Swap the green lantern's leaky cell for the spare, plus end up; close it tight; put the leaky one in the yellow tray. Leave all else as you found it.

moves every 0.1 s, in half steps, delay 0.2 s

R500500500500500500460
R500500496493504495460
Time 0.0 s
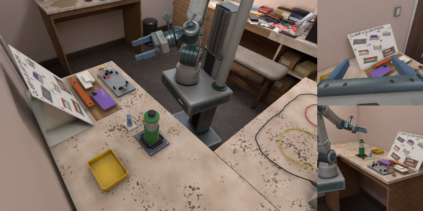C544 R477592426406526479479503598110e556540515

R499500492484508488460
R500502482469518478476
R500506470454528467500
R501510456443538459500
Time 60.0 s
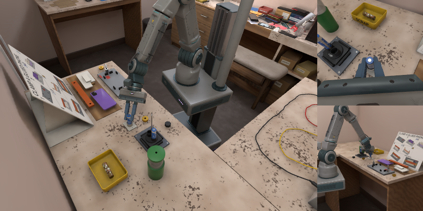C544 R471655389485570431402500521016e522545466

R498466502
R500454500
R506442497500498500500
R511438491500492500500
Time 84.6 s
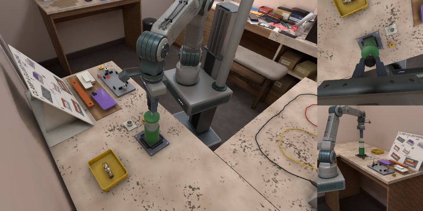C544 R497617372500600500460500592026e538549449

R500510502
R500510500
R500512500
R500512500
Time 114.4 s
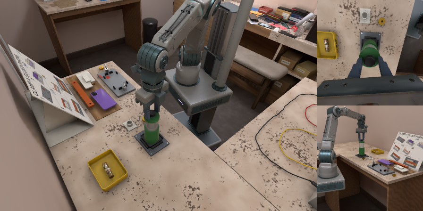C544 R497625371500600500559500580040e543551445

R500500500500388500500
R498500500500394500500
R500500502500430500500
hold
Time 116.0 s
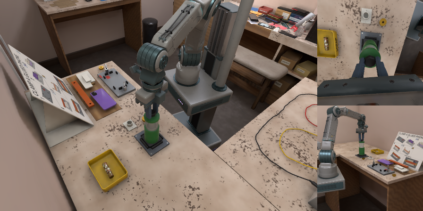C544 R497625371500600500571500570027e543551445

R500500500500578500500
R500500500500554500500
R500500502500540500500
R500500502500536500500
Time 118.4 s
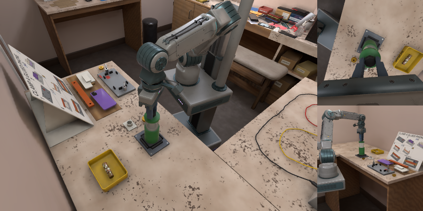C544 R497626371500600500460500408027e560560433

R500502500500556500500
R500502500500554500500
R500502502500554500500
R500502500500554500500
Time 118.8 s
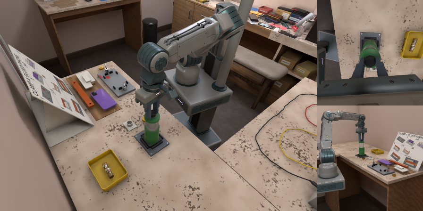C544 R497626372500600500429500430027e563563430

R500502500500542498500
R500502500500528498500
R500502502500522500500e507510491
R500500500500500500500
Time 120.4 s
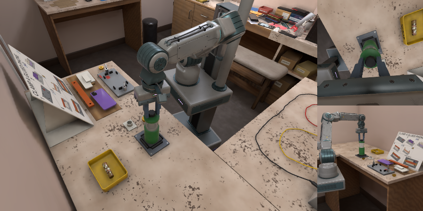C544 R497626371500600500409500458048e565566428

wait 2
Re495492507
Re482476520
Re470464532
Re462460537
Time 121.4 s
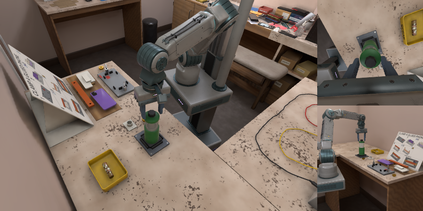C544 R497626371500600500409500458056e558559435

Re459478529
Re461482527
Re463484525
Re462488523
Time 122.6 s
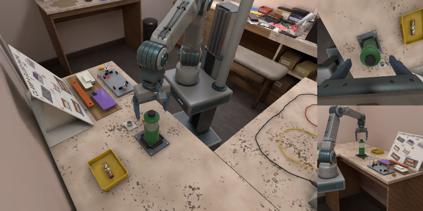C544 R497623372500600499410499457109e537549449

R508448531460500515500
R512448535452500518500
R514446535448498520500
R514450531450498520500
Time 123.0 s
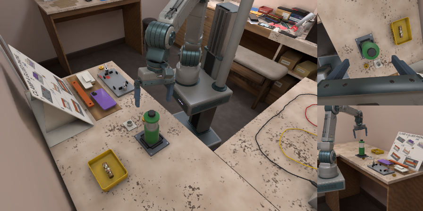C544 R498613376491597477411482459110e540542465

R514452531454500518500
R511464525465500514500
R506476519477500509500
R503490508489500505500
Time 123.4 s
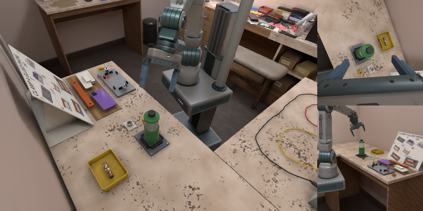C544 R501603383480582446415458469110e544538493

hold
hold
hold
hold
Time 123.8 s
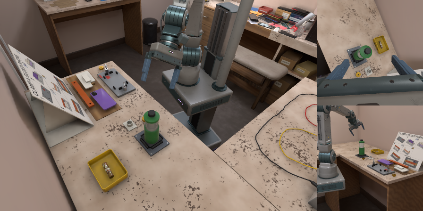C544 R502601384477576440416453472110e545538501

hold
hold
hold
hold
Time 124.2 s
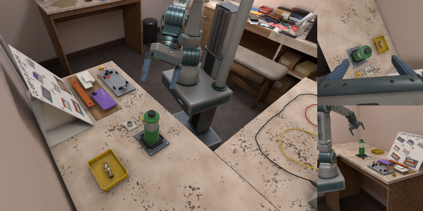C544 R502601384477577440416453472110e545538501

hold
hold
hold
hold
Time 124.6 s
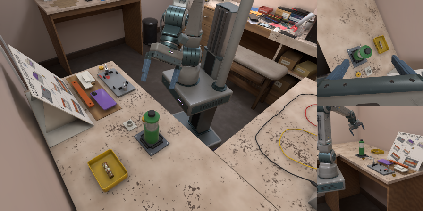C544 R502601384477577440416453472110e545538501

done
